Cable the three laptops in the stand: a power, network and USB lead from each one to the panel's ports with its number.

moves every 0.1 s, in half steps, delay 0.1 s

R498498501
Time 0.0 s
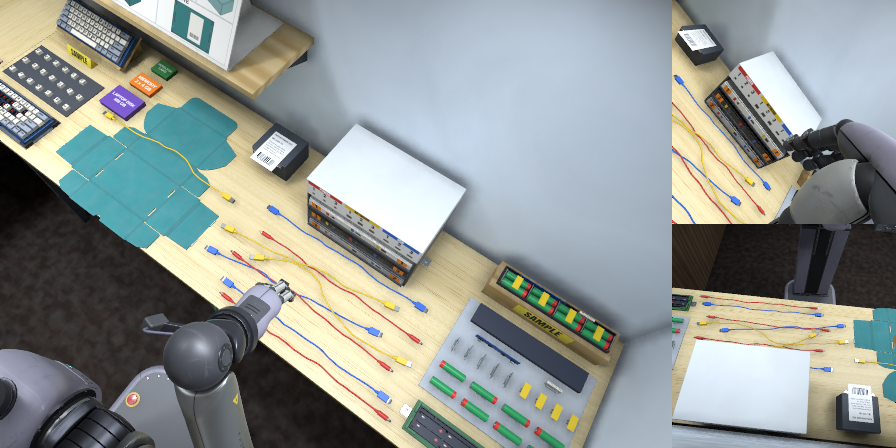C563 R481669295500600500552500585081t513490603i518589604m503590605r489590602e476682227

R498494501
R498484501e500486500
R497468502e500470500
R497450502e500454500
R497436502e497442502
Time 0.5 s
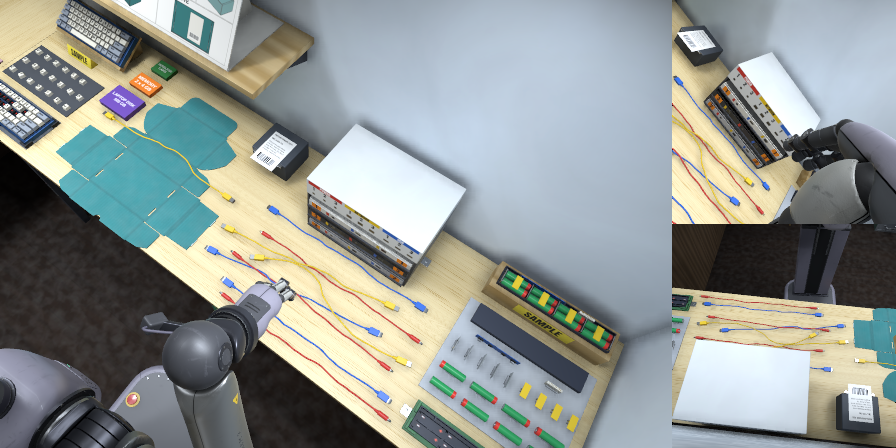C563 R481667295500600500552500585081t513490603i518589604m503590605r489590602e476680227

R498440501e498444501
R498442501e498446501
R498450501e502452499
R498448501e502450499
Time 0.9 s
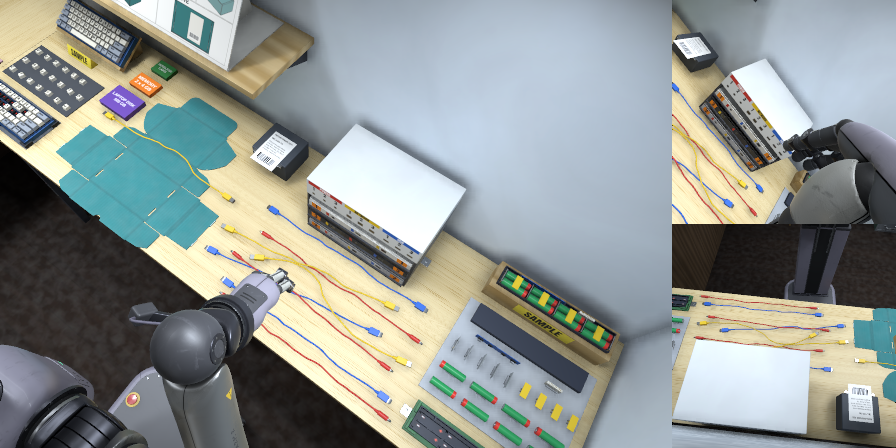C563 R481658295500600500552500585081t513490603i518589604m503590605r489590602e476671228

R498446501e502448499
R497444502e500446500
R497448502e502448499
R497450502e500450497
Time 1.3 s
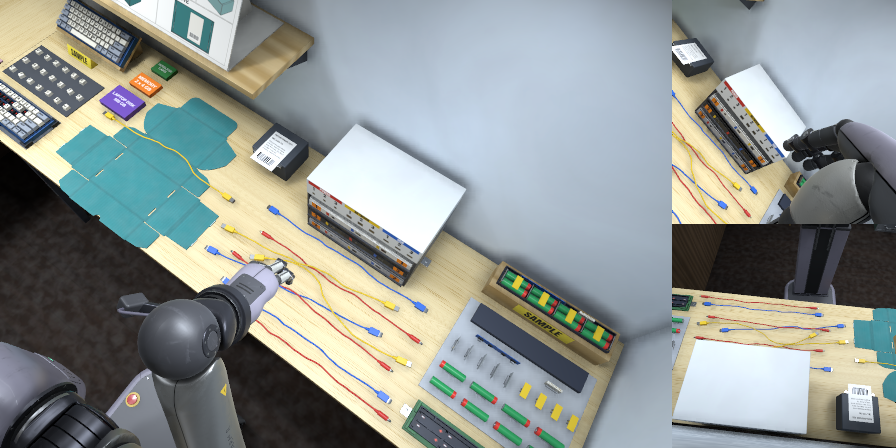C563 R481648295500600500552500585081t513490603i518589604m503590605r489590602e476662228

R498458501e502456496
R498470501e502468496
hold
hold
